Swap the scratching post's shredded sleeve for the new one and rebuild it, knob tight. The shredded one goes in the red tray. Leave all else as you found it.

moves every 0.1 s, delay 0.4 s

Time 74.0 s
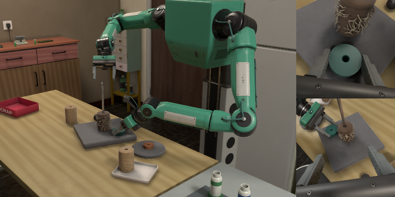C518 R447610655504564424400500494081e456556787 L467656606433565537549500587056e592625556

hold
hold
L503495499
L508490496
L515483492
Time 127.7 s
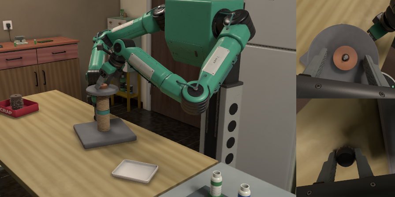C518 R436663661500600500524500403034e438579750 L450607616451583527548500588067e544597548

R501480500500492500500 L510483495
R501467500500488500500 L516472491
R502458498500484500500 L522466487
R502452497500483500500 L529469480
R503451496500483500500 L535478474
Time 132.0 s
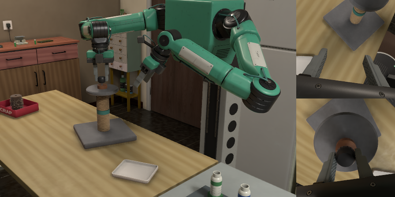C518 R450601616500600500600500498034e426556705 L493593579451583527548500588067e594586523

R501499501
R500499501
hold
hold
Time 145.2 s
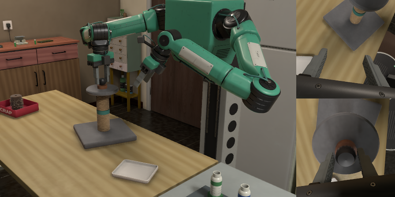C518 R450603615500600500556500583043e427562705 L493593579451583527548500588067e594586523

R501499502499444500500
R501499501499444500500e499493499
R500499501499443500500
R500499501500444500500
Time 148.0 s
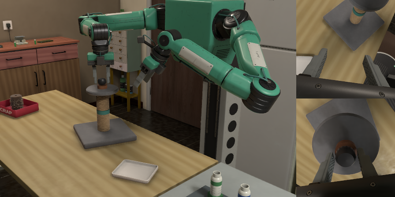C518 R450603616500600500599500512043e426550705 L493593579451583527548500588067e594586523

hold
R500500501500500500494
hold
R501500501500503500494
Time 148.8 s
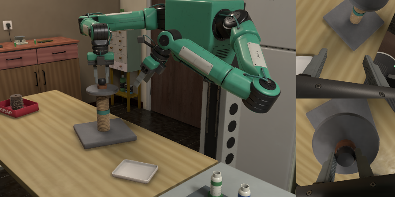C518 R450603616500600500599500512034e425550705 L493593579451583527548500588067e594586523

R501500501501555500500
R501500501501556500500
R501500501501556500500
R501500501501557500500
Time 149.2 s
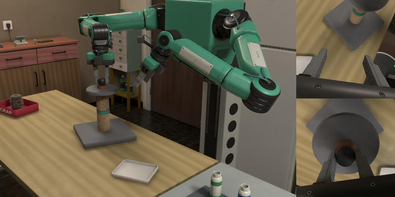C518 R450603616500600500594500465034e426551705 L493593579451583527548500588067e594586523

R501500501501556500500
R501500501502556500500
R501500501502556500500
R501500501502556500500
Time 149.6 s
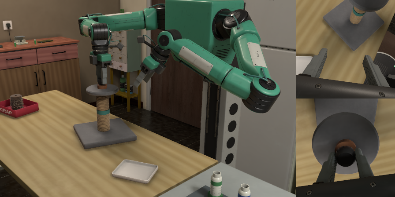C518 R450603616500600499538499407034e426552706 L493593579451583527548500588067e594586523

R501500501502556499500
R501500501502556499500
R501500501502556499500
R501500501502557499500
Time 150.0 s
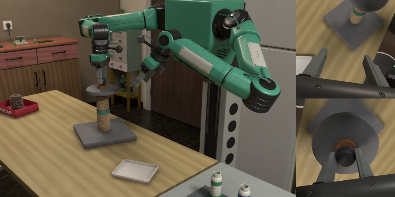C518 R450603616500600499457499410034e426554706 L493593579451583527548500588067e594586523

R501500500502556499500
R501500500501556499500
R501500500500556499500e501504498
R501500500500556499500
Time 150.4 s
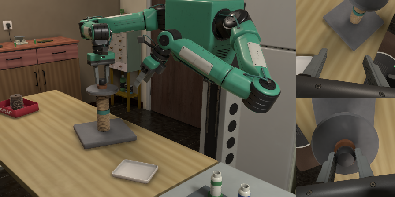C518 R450603616499600499404499471034e426556706 L493593579451583527548500588067e594586523

R501500500500556499500
R501500500500556499500
R500500500500556499500
R500500500500556499500
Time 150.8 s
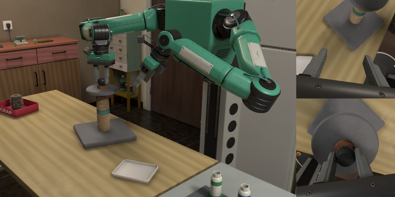C518 R450603616499600500414499551034e426558705 L493593579451583527548500588067e594586523

R500500501500556500500
R500500501500557500500
R500500501500556500500
R500500501501554500500e501504498
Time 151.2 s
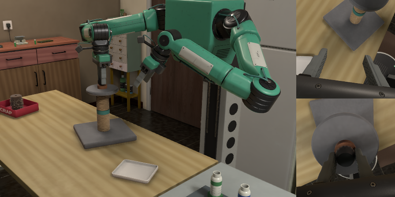C518 R450603616500600500480500598034e427560705 L493593579451583527548500588067e594586523

R500500501501547500500
R500500501501537500500
R500500501501521500500
hold
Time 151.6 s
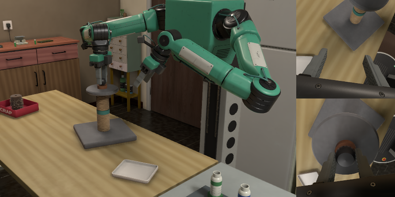C518 R450603616500600500558500581034e427563705 L493593579451583527548500588067e594586523

hold
R500500501501500500510
R500500501501500500508
hold
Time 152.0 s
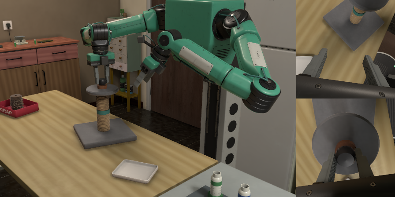C518 R450603616500600499588500548034e428564705 L493593579451583527548500588067e594586523

hold
R502498502500497500500
R501498501500486500500
R501499501500472500500
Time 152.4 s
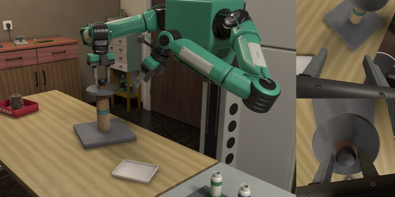C518 R450603616500600500588500548042e428564704 L493593579451583527548500588067e594586523

R501499501499459500500
R500499501499449499500
R500500501500445499500
R501500501499443500500
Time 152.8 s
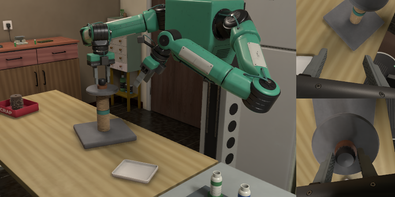C518 R450603616500600500580500560042e428563704 L493593579451583527548500588067e594586523

R501499501499444500500
R501499502499445500500
R501499501499444500500
R500499501499444500500
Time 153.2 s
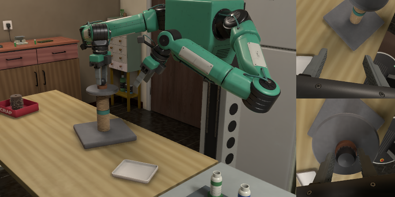C518 R450603616501600500518499598042e427561705 L493593579451583527548500588067e594586523

R500499501500444500500
R501499501500445500500
R501499501499444499500e499492499
R501499501499444499500
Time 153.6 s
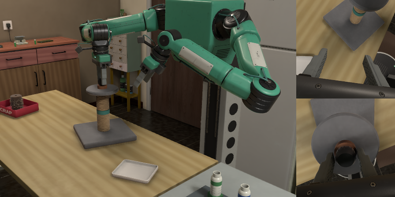C518 R450603616500600500439500579042e427559705 L493593579451583527548500588067e594586523

R500499501499443500500
R500499501499444500500
R500499501500444500500
R501499501500444500500
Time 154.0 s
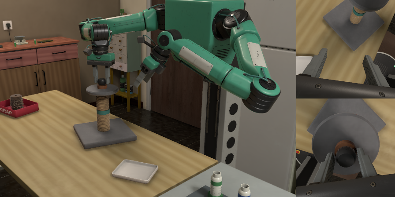C518 R450603616501600500400501509042e426556705 L493593579451583527548500588067e594586523

R501499501499444499500
R501500502499445499500
R500500502499445500500
R501499501500444500500
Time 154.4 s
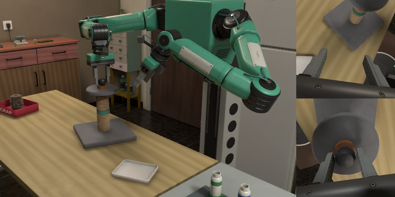C518 R450603615500600500427500432042e426554705 L493593579451583527548500588067e594586523

R501498501500444500500
R501499501500444500500
R500500501499444500500e500495499
R500499501499443499500
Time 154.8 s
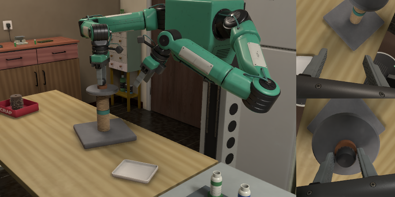C518 R450603616500600500500500400042e426553705 L493593579451583527548500588067e594586523

R501499501500444499500
R501500501500446500500
R500499501499453500500
R500499501499464500500
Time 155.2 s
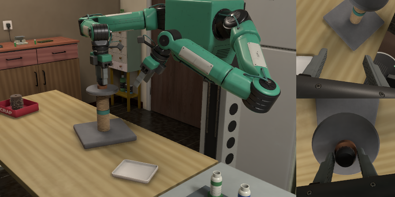C518 R450603616500600500574500433042e426551705 L493593579451583527548500588067e594585523

R501499501500480500500
R501499501500493500500
hold
R500499501500500500494
